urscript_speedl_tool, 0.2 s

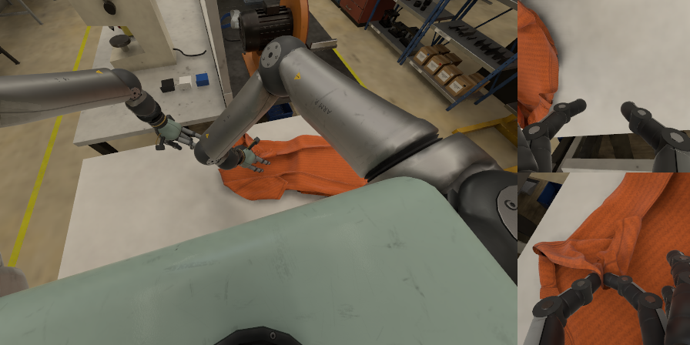R -27 654 411, 32 78 54, 70 19 -68, 0, tips 0 -12 145, 23 78 145, 0 6 147, -23 78 145. L -311 606 420, 21 98 -1, -97 21 9, 40, tips 0 29 145, 23 -103 129, 0 -28 147, -23 -103 129. Base. Camera 740, 0 90 44, 100 0 0

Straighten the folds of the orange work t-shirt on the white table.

speedl(in_tool([-0.075, 0.041, 0.032, 0.00, 0.30, 0.07]), a=5) # right
rq_move(255) # right
set_thumb([0.000, 0.000, 0.000]) # right
set_index([0.000, 0.000, 0.000]) # right
set_middle([0.000, 0.000, 0.000]) # right
set_ring([0.000, 0.000, 0.000]) # right
speedl(in_tool([0.000, 0.000, 0.000, 0.00, 0.00, 0.00]), a=5) # left
rq_move(173) # left
set_thumb([0.000, 0.000, 0.000]) # left
set_index([0.000, 0.000, 0.000]) # left
set_middle([0.000, 0.000, 0.000]) # left
set_ring([0.000, 0.000, 0.000]) # left
set_base([0.000, 0.000, 0.00])
